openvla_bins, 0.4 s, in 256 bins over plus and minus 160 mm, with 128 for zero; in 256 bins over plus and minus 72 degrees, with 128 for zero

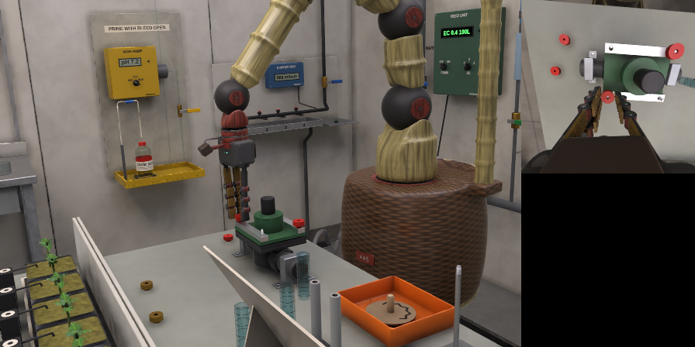R -49 92 1288, 6 97 23, 54 16 -82, 27. Camera 513, -5 -97 -23

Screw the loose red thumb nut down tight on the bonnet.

128 128 128 128 128 128 78
